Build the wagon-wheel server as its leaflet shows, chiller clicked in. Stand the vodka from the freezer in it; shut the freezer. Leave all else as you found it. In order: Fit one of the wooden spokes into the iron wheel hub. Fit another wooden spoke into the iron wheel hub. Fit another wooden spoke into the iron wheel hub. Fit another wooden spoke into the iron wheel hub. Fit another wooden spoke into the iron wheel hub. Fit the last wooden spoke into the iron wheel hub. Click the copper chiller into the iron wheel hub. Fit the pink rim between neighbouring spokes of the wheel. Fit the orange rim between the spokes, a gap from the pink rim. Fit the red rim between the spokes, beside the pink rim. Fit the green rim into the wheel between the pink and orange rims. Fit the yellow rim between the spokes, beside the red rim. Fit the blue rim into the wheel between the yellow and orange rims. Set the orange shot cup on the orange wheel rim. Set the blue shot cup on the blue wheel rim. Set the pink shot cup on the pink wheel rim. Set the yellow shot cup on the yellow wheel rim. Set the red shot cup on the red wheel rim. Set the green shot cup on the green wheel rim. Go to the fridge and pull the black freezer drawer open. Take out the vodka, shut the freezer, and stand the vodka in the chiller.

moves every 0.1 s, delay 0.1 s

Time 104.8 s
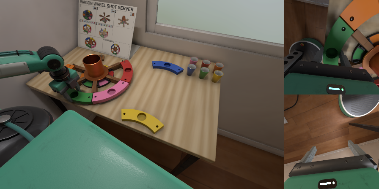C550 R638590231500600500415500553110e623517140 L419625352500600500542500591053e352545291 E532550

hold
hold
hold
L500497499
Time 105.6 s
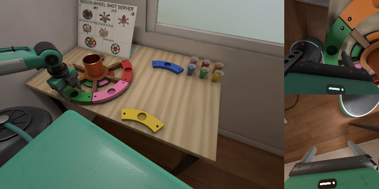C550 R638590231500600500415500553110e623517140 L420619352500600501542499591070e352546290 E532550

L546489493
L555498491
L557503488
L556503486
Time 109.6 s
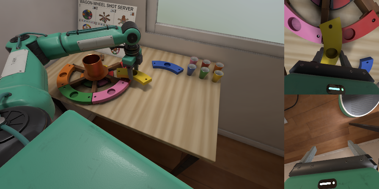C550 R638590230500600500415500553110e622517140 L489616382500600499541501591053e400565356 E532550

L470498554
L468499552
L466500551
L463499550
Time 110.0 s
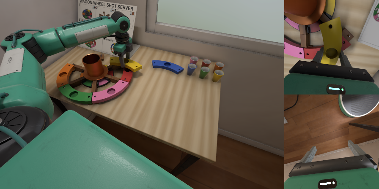C550 R638589230500600500415500553110e622517139 L476615406501600499541501591053e398563355 E532550

L463499547e504498502
L464499543e506495504
L467500539
L475499529501499500500
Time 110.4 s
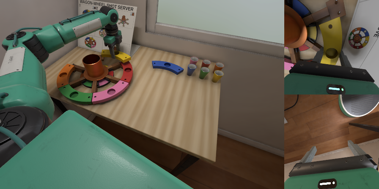C550 R638590230500600500415500553110e622516139 L461615426501600499541501591053e399562355 E532550

L483499519
L492499509
hold
hold
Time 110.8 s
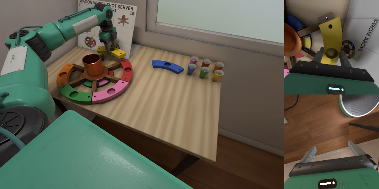C550 R638589230500600500415500553110e622517139 L455615434501600499540500592053e402562357 E532550

hold
hold
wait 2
L501499498
hold
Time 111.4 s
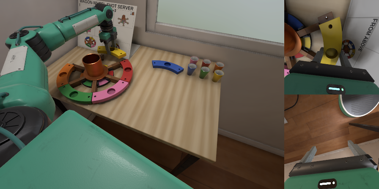C550 R638589230500600500415500553110e622517139 L455615434501600499540500592053e402562357 E532550

hold
hold
L499505498
L499512497
L499513498
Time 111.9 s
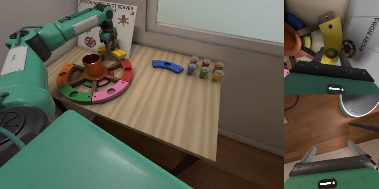C550 R638589230500600500415500553110e622517139 L455616434501600500540500592053e401562357 E532550

L500510499
L500508499
L500508499
L500507499
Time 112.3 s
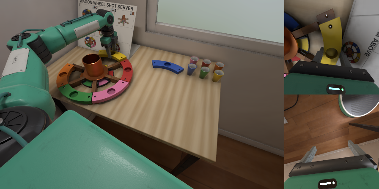C550 R638589230500600500415500553110e622517139 L455622433501600499540500592053e401564356 E532550

L500506499
L500503499
hold
hold
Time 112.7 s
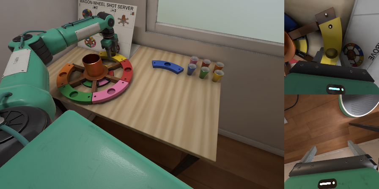C550 R638589230500600500415500553110e622517139 L455625433500600499540500592053e401565356 E532550

L500500499500500500510
L500500499500499500508
hold
hold
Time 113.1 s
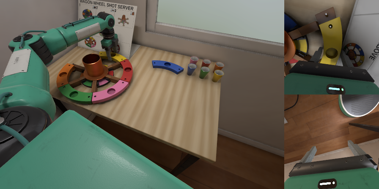C550 R638589230500600500415500553110e622517140 L455625433500600499540501592061e402565357 E532550

L499493500
L499484499
L503473496
L510466492
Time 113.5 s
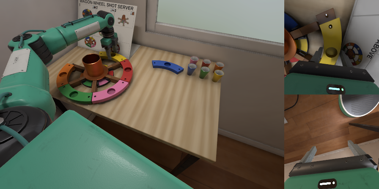C550 R638589230500600500415500553110e622517139 L455622433500600499539501592061e401565356 E532550

L521472484
L535488474500501500500e504497502
L544501469e509499505
L548505469e512502506
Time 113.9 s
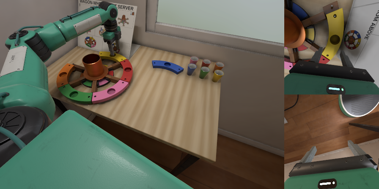C550 R638590230500600500415500553110e622517140 L464612427500600500540500592061e402562357 E532550

L549506473500500500509e520505510
L551505476e526506512
L553505480e531505513
L553505484e537506514
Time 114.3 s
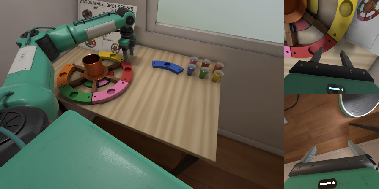C550 R638590230500600500415500553110e622517139 L486615415500600500540500592061e409564360 E532550

L555505490e543505514
L556505495e548505513
L556505499e551505511
L555505503e555504509
